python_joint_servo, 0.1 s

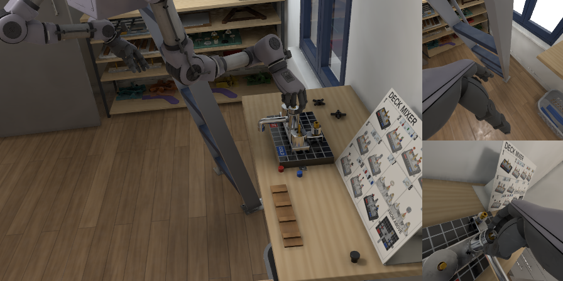R joints 9 -9 74 -46 -86 96, 450 -305 143, 0 0 -100, 0 -100 0, 30, tips 14 22 124, 22 68 125, 5 67 125, -11 40 66, -27 37 60. L joints -61 5 139 3 -49 58, 158 250 219, 9 -53 -84, -70 -63 33, 96, tips 15 12 123, 26 -105 124, 5 -106 125, -16 -106 122, -40 -102 103. Torso joints 734. Base. Camera -455 -1182 867, 44 70 -56, 80 -59 -10
right.servo_j([0.160, -0.159, 1.292, -0.809, -1.498, 1.675])
right.gripper.move(0.030)
right.move_thumb(0.014, 0.022, 0.124)
right.move_index(0.022, 0.068, 0.125)
right.move_middle(0.005, 0.067, 0.125)
right.move_ring(-0.011, 0.040, 0.066)
right.move_little(-0.027, 0.037, 0.060)
left.servo_j([-1.057, 0.084, 2.433, 0.059, -0.855, 1.017])
left.gripper.move(0.096)
left.move_thumb(0.015, 0.012, 0.123)
left.move_index(0.026, -0.105, 0.124)
left.move_middle(0.005, -0.106, 0.125)
left.move_ring(-0.016, -0.106, 0.122)
left.move_little(-0.040, -0.102, 0.103)
torso.move(0.734)
base.move(0.000, 0.000, 0.000)

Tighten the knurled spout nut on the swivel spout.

right.servo_j([0.233, -0.153, 1.201, -0.775, -1.623, 1.868])
right.gripper.move(0.011)
right.move_thumb(0.019, 0.062, 0.109)
right.move_index(0.021, 0.050, 0.119)
right.move_middle(0.005, 0.050, 0.117)
right.move_ring(-0.011, 0.040, 0.063)
right.move_little(-0.027, 0.037, 0.058)
left.servo_j([-1.055, 0.080, 2.434, 0.060, -0.857, 1.014])
